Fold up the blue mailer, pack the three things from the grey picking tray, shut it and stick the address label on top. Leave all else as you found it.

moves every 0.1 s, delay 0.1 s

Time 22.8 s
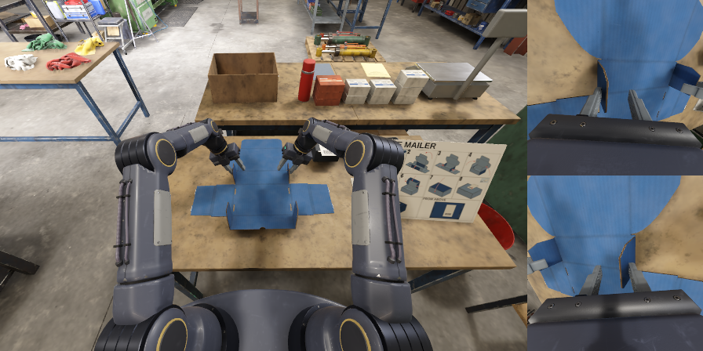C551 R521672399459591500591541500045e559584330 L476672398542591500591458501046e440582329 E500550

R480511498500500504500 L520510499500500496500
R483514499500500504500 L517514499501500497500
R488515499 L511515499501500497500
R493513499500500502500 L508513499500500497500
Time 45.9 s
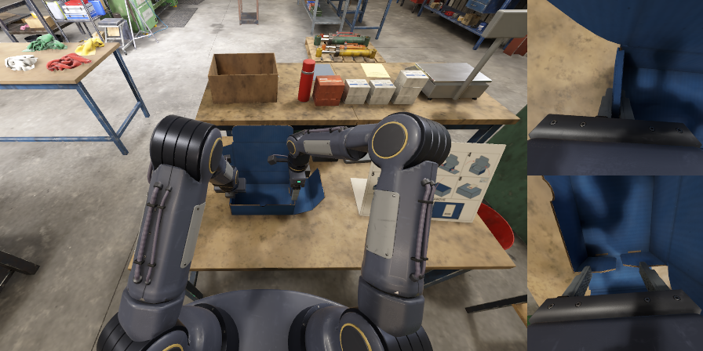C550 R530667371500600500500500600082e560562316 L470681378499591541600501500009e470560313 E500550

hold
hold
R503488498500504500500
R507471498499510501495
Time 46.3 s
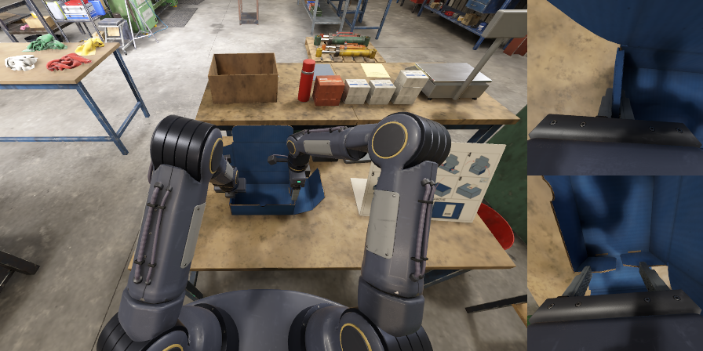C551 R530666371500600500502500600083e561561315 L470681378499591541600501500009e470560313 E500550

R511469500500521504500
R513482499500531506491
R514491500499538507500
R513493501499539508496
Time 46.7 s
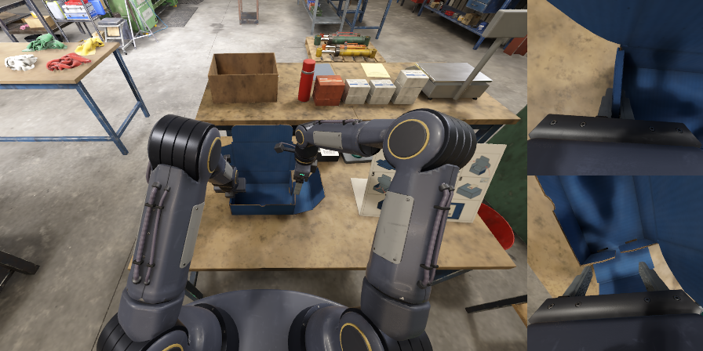C551 R534657371494600501534501594074e564556309 L470680378500591541600500500009e470560313 E500550

R514493502499539508500
R514493501500538507496
R514492501500539507500
R514493501499538507496
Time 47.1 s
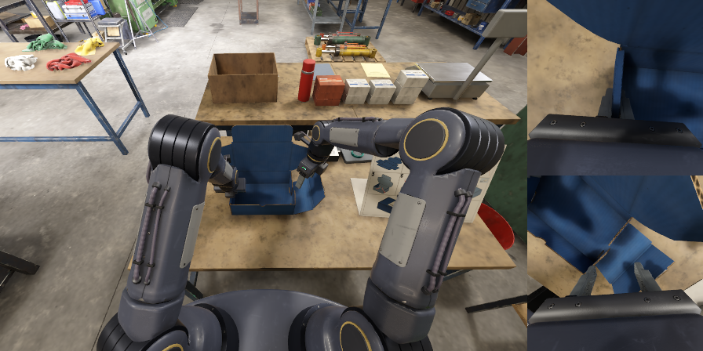C551 R540655372485599506578508562066e568552305 L470680378500591541600500500009e470560312 E500550

R516493502499537508500
R518495504501535509495
R524498506503529510500
R531501508506522512496
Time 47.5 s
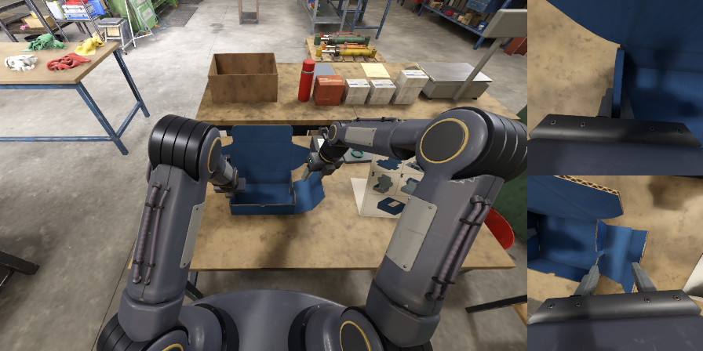C551 R547653373478596516597520515057e572550300 L470680378500591541600500500009e470560313 E500550

R539506510510514513500
R542510512512509514500
R534518510511505513500
R520526508509503510500
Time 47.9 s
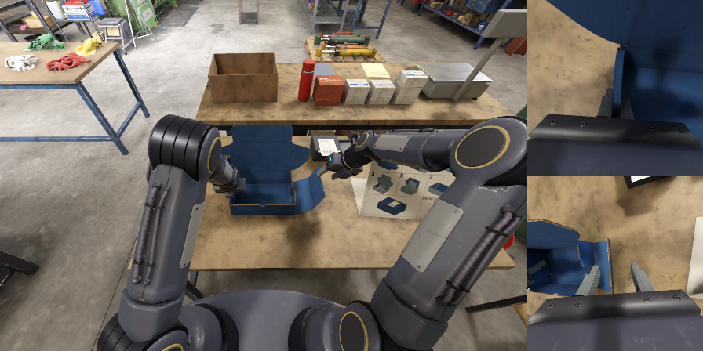C551 R563656378465588534593537500053e588556298 L470680378500591541600500500009e470560313 E500550

R502537504506502507500
R487542501503501505500
R476534498501500503500
R472518498500500502505
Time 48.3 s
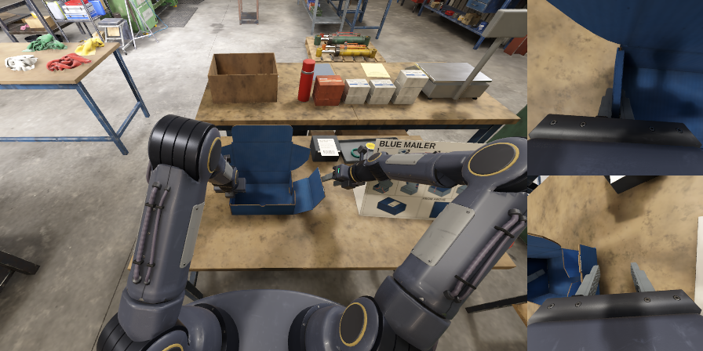C551 R562673379458581541589546501053e596567303 L470681378499591541600500500009e469560312 E500550

R467498498500500500500
R465485498500500497515 L499499499
R464480498500499494500
R465484498500499492505
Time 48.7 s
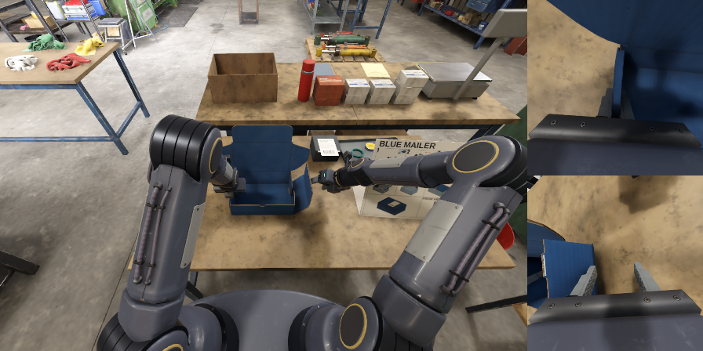C551 R550670379459582541589545500067e587562306 L470681378499591541600501500009e470560313 E500550

R465489498500500490500
R466493498500500489500
R468497498500500488500
R469501498500499488500
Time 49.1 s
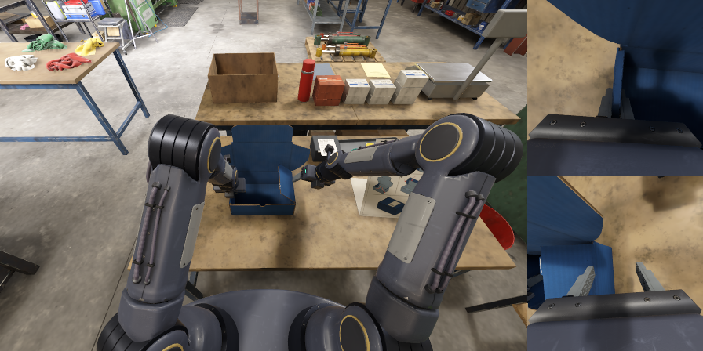C551 R536666379473587541595530500071e566554307 L469681378499591541600501501009e470560313 E500550

R474506498500499487500
R481509499500500487483
R489512499500500488500
R495515499500500489474
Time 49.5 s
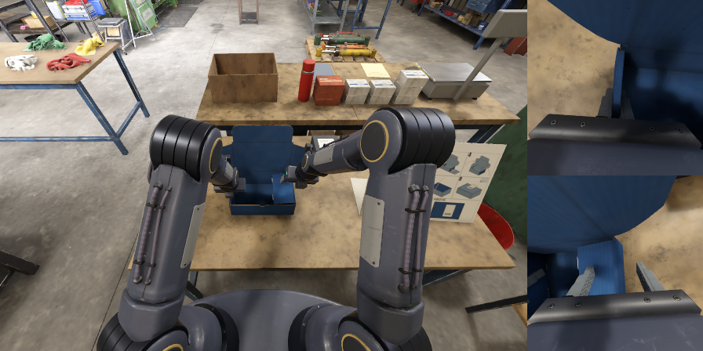C551 R528668379485590541599516501072e543553308 L470681378499591541600501500009e471560313 E500550

R500519499500500489500
R503523499500500490486
R504524499500500493500
R505522499500500496473
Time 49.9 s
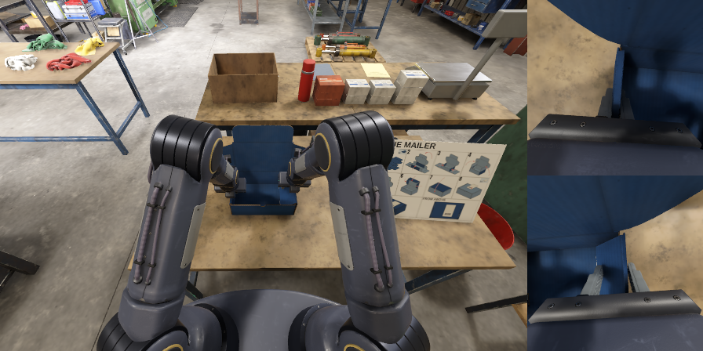C551 R527676379498591541600502501042e530559311 L470681378499591541600501500009e471560313 E500550

R505513499
R504504499500500500472
R503499499500500500500
R500497499
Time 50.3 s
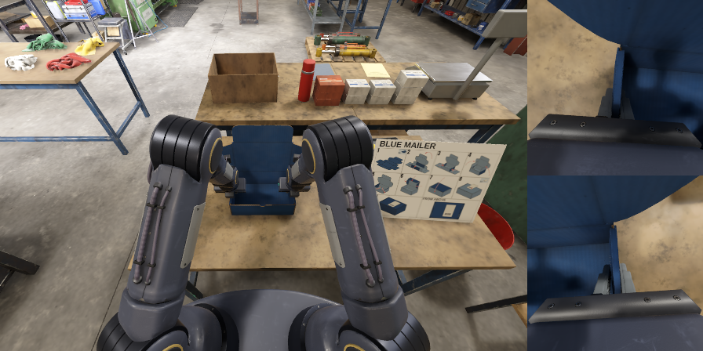C551 R529681379499591541600500501009e530561313 L470681378499591541600501500009e470560313 E500550

hold
hold
hold
hold
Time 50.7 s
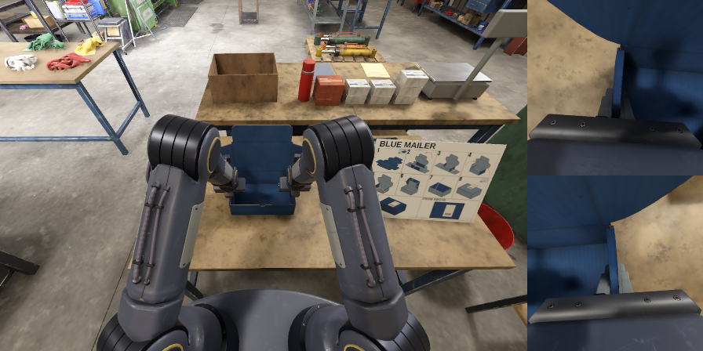C551 R529680379500591541600500501008e530561312 L470680378500591541600500500009e470560313 E500550

hold
hold
R499504500500499500506 L500505500500499500506
R498509500 L499510500
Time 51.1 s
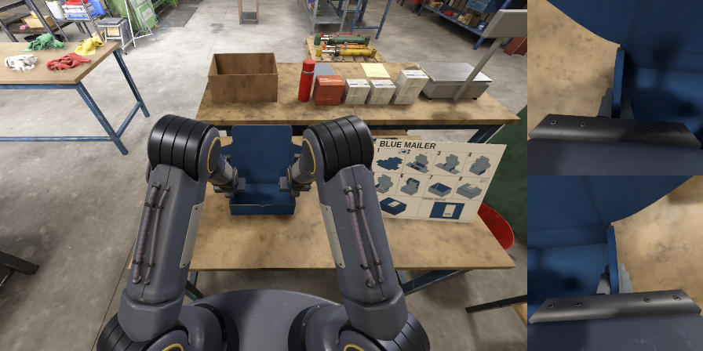C551 R529681379500591541600500501008e529561313 L470681378500591541600500500009e470561313 E500550

R498511500 L499512500
R498515499 L499515500
R499518499 L500517499
R498518499 L499518499
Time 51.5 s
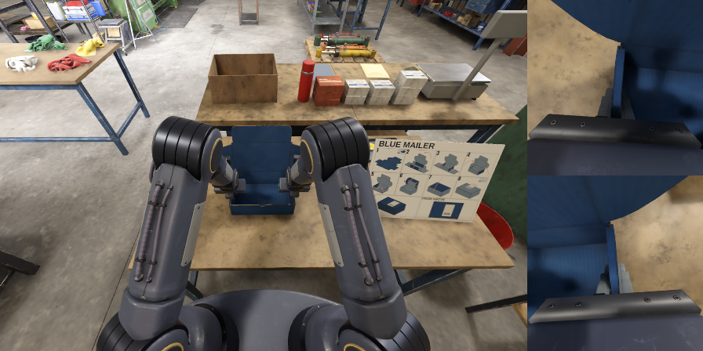C550 R529683381500591541600500500009e529563316 L470683380499591541600500501009e470563316 E500550

R498517499
hold
hold
hold
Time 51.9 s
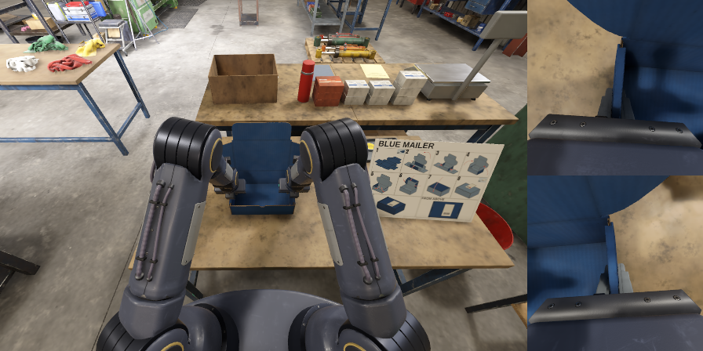C550 R529683381500591540600500500009e529564317 L470684380500591541600500501009e470563317 E500550

L499515500
hold
hold
R498515500501499500508 L499515500500500500508
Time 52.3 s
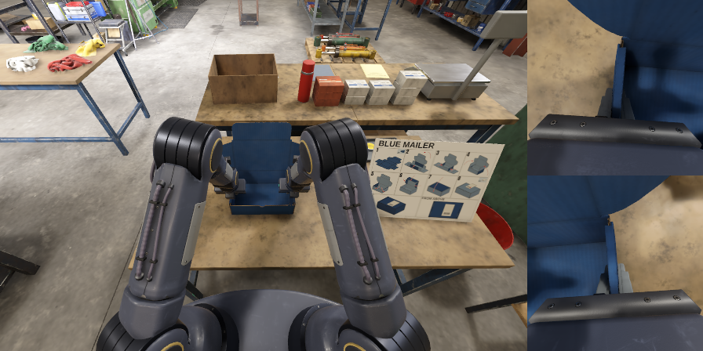C550 R529683381500592540600500500009e529564317 L470683380500591540600500501009e470563317 E500550

R498516500 L499516500
R498517500 L499518500
R498519500 L499519500
R498519500 L499520500
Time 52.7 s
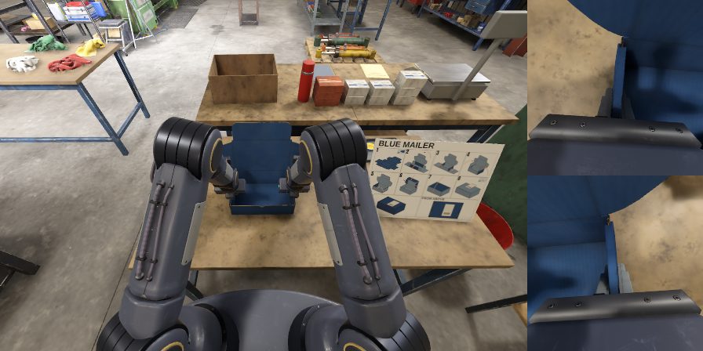C550 R529684381500592540600500500009e529564317 L470684380499592539600500501010e470563317 E500550

R498520500 L499520501
R498521500 L499521501
hold
R498521501
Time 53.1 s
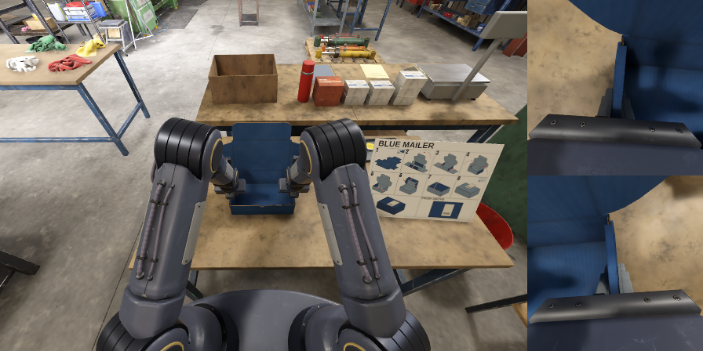C550 R529684381500592539600500500010e529564318 L470684380499592538600500501010e470564318 E500550

hold
hold
L499520502
hold
